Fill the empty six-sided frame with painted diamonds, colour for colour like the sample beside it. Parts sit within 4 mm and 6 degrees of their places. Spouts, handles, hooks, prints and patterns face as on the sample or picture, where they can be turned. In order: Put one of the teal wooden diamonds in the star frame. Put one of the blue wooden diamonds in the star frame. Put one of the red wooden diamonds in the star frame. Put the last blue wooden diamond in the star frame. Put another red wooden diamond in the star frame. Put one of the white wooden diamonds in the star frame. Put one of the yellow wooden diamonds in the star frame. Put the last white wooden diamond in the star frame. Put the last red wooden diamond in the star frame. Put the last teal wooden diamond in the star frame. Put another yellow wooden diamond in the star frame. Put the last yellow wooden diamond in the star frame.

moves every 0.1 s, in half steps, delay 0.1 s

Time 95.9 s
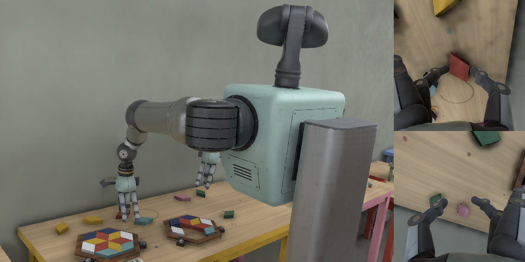C512 R528634640500600500469500405046t500467645i523600631m500531647r477598633e592530620 L446655594500600500457501590038t500530645i523398630m500474647r477398630e467551528

Lt500497500m500505499
Rr500504496 Lt500495498i500503503m500510497r500503503
L503484494t500495498i500506505r500506505
L505462494t500493498i500506505m500511497r500506505
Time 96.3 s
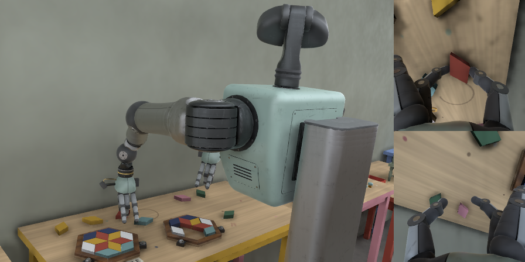C512 R528634640500600500469500405046t500467645i523600631m500531647r477598633e592530620 L447655594500600500457500590035t500528645i523399631m500476646r477399631e467550527

L524448485500496500500i500506505m500510498r500506505
Rr500504496 L554448470500494500500i500506505r500506505
L577460461500492500500i500507505r500507505
L594480456500488500500
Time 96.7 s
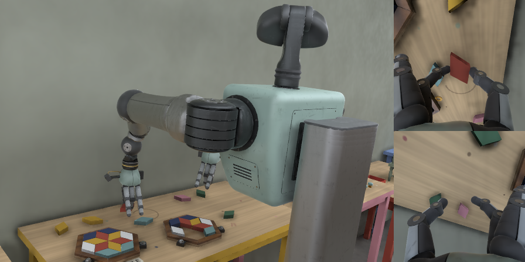C512 R528634640500600500469500405046t500467645i523600631m500531647r477598633e592530620 L455644590500600500454500589034t500528644i523406637m500476646r477406637e457539521

L600496455500486500500
Rr500504496 L600500455498486500500i500504502r500504502
L600502455498486498500
L600502455500484498500i500504502r500504502
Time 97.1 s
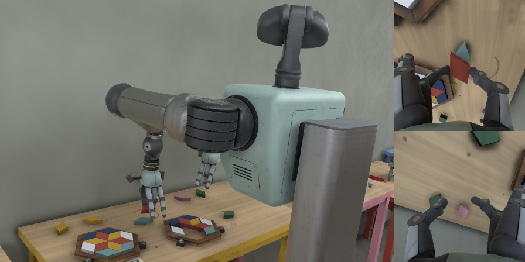C512 R528634640500600500469500405046t500467645i523600631m500531647r477598634e592530620 L476643581499600500445500584034t500528644i523413641m500476646r477413641e454539518

L600502453500484500500i500505503r500505503
Rr500504496 L600502455500486500500
L594506456498488500500i500504502r500504502
L585512461498492500500
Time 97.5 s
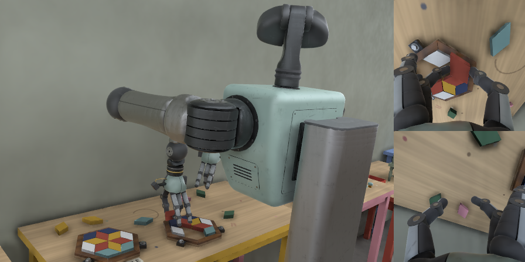C512 R528634640500600500469500405046t500467645i523600631m500531647r477597634e592530620 L498643572500600500436500577034t500528644i523417643m500476646r477417643e456543520

L562518471500494500500
Rr500504497 L538524482i500502501r500502501
L517520490500498498500
L505512494
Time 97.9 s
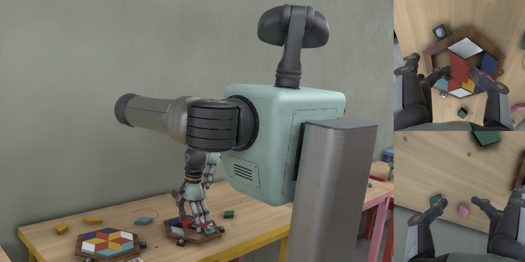C512 R528634640500600500469500405046t500467645i523600631m500531647r477598633e592530620 L510647566500600500433500574034t500528644i523420644m500476647r477420644e460547523

Rr500504496 L498506496
hold
Rr500504497
Rr500502498 L500500498
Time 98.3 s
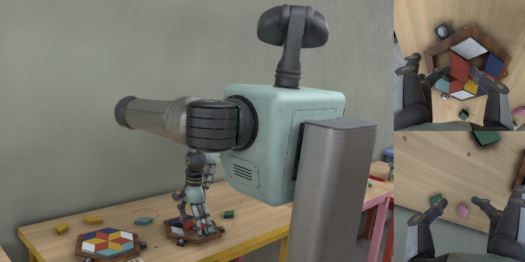C512 R528634640500600500469500405046t500467645i523600631m500531647r477599632e592530620 L511648566500600500433500574034t500528644i523421645m500476647r477421645e460547523

Rr500504497
hold
Rr500501499
L500502500
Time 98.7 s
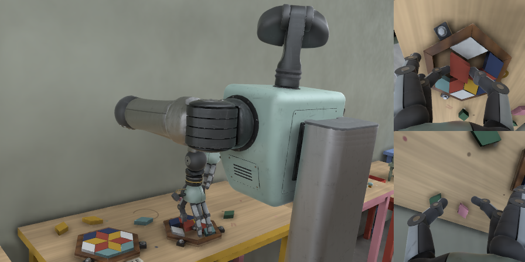C512 R528634640500600500469500405046t500467645i523600631m500531647r477602630e592530620 L511648566500600500433500574034t500528644i523421645m500476647r477421645e460547523

Rr500501499
hold
hold
L501502492500494500500
L501502488500486500500
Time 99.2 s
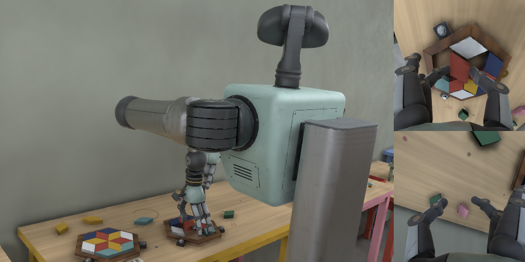C512 R528634640500600500469500405046t500467645i523600631m500531647r477601631e592530620 L511648567500600500433500574034t500528644i523421645m500476646r477421645e460548523

L501504488500488500500
L501504492502494500500
L500504496
L500504496500500500500
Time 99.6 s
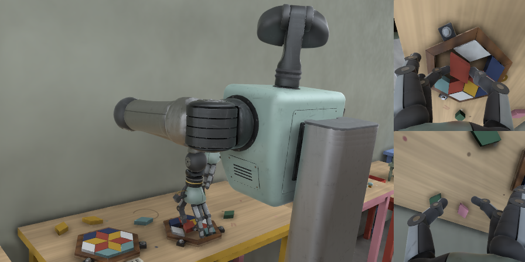C512 R528634640500600500469500405046t500467645i523600631m500531647r477601631e592530620 L511648565500600500427500569034t500528644i523421645m500476646r477421645e459549522

hold
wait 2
L500502496
L500504496
L500508496
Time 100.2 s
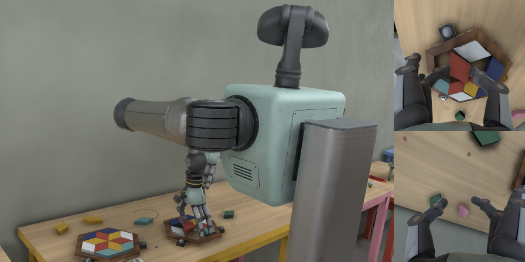C512 R528634640500600500469500405046t500467645i523600631m500531647r477601631e592530620 L511649565500600500427500569034t500528644i523421645m500476647r477421645e459549522

L500510496
L498508498500508500500
L496506500500514500500
L496504500500510500500
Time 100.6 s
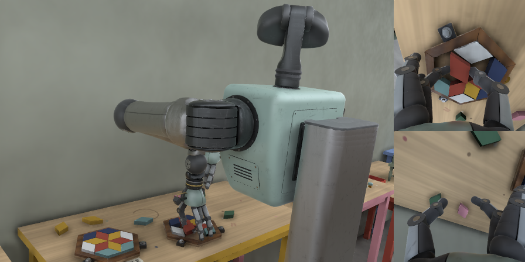C512 R528634640500600500469500405046t500467645i523600631m500531647r477601631e592530620 L511651565500600500430500572034t500528644i523421645m500476647r477421645e459549522

L498506498
L500512498
L500516498
L500512498
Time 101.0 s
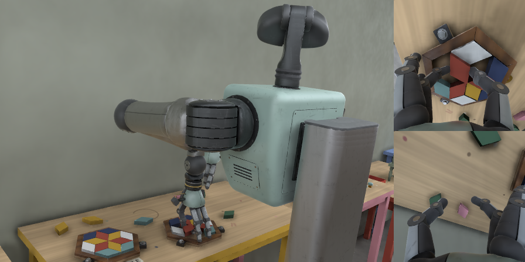C512 R528634640500600500469500405046t500467645i523600631m500531647r477601631e592530620 L510652565500600500432500574034t500528644i523421645m500476647r477421645e460551522

hold
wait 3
L498504496t500497500m500505499
L498504496502502500500t500501500m500501500
Lm500499500
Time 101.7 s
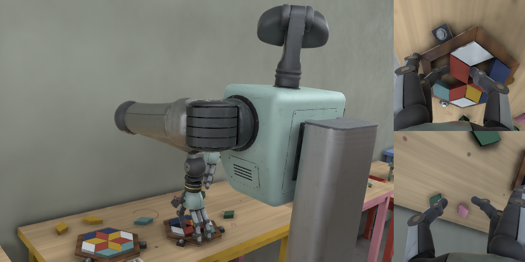C512 R528634640500600500469500405046t500467645i523600631m500531647r477601631e592530620 L510653565501600500432501574035t500528645i523421645m500476647r477420645e460551522

hold
L498502496500500502500t500501500m500499500
L498498498m500499500
L498482498t500505500m500496500
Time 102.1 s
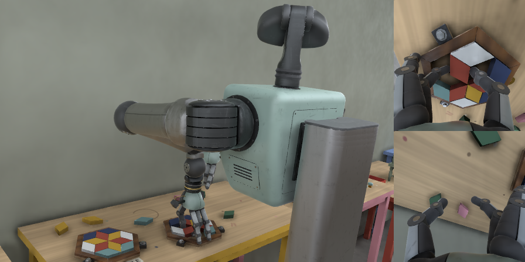C512 R528634640500600500469500405046t500467645i523600631m500531647r477601631e592530620 L510653565500600499433501574038t500530645i523420645m500474647r477420645e460551522

L496466500502502500500t500504500
L475458509500512500500t500503500i500493496m500496500r500493496
L450458518500524500500t500501500i500487492m500497500r500487492
L437470525500530500500i500486492r500486492
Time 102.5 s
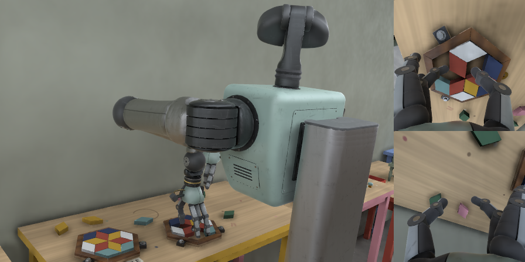C512 R528634640500600500469500405046t500467645i523600631m500531647r477601631e592530620 L506646567500600500438500578045t500533645i523418643m500470647r477418643e457544521

L437488525500532500500i500487491r500487491
L437496523500532500500i500489491r500489491
L441498521500532500500i500495496r500495496e493476495
L443500522500534500500i500492493r500492493
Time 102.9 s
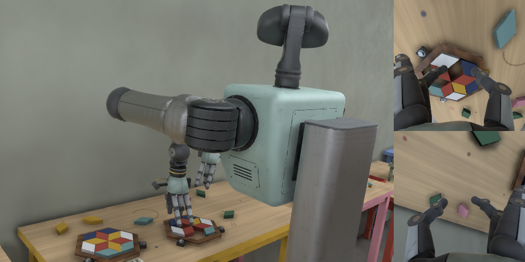C512 R528634640500600500469500405046t500467645i523600631m500531647r477601631e592530620 L492643572500600500459500591046t500533645i523404635m500469647r477404635e454539518

L443502522500534500500
L441504521500532498500i500496496r500496496
L437504523502532500500i500497497r500497497
L435510525502530500500i500497497r500497497
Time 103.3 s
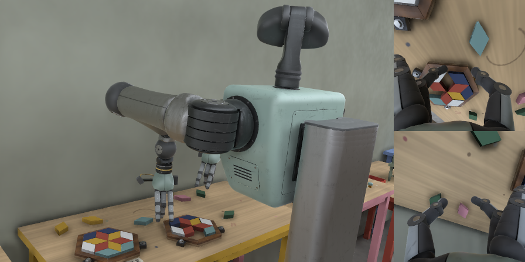C512 R528634640500600500469500405046t500467645i523600631m500531647r477601631e592530620 L480643578500600499483501599046t500533645i523400631m500469647r477400631e453537518

L439516523500526500500i500497498r500497498
L458524513500518500500
L479528506502510500500
L494522501
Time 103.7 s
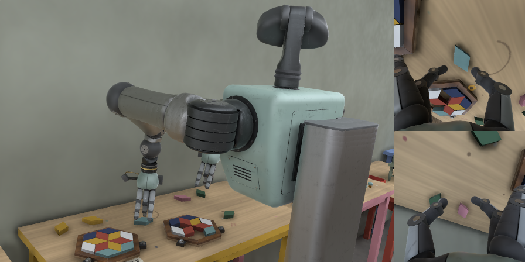C512 R528634640500600500469500405046t500467645i523600631m500531647r477601631e592530620 L468647583500600499500501600046t500533645i523399630m500469647r477398630e455539519

L498510498i500499499
hold
hold
hold
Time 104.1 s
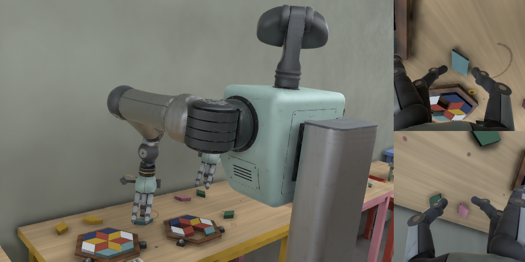C512 R528634640500600500469500405046t500467645i523600631m500531647r477601631e592530620 L468649583500600500501500600046t500533645i523397629m500469647r477398629e455540519

hold
L500516498t500499500m500503499
L502530498500498500500t500496499i500503503m500508498r500503502
L502532498t500497500i500500501m500503500r500499500
L500522498t500496500m500504500
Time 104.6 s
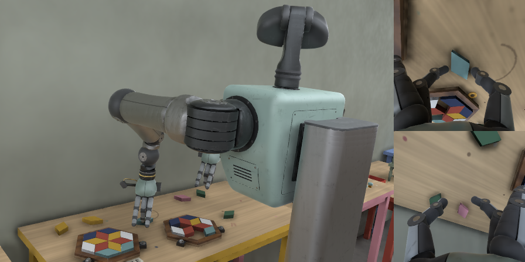C512 R528634640500600500469500405046t500467645i523600631m500531647r477601631e592530620 L468654583500600500500500600039t500531644i523398630m500474646r477399631e456543520

L500514496t500496501i500499499m500502501
Lt500496500
Lt500499500m500502500
L498498498t500497499i500501501m500507498r500504503
L498480498t500495498i500505504m500510497r500506505
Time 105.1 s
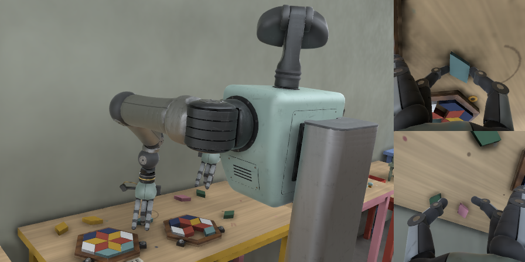C512 R528634640500600500469500405046t500467645i523600631m500531647r477601631e592530620 L468655583500600500500500600037t500528645i523399631m500474647r477398629e456544520

L505460494i500508506r500506505
L528448483500504500500t500493499i500507506m500509498r500506505
L554446468500510500500i500507505r500506505
L573462456500514500500t500494499i500507504m500509498r500507505e495462493
